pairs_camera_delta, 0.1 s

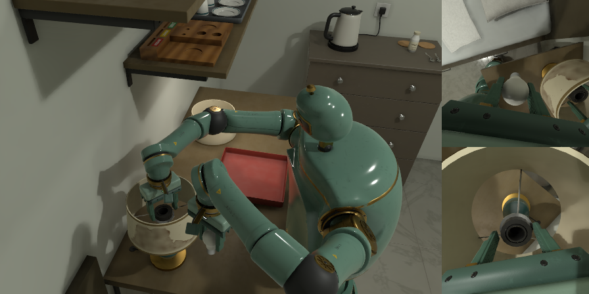R -175 194 1134, -1 79 62, -80 36 -47, 67. L -24 233 928, -1 79 62, -76 -41 50, 43. Base. Camera 1083, 1 -78 -62

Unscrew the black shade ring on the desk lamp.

R: position x=+0 y=+1 z=+0 rotation rx=-0.4 ry=+20.4 rz=+16.1 | L: position x=+0 y=+0 z=+0 grip=-7 | base forward=+0 left=+0 turn_left=+0.0
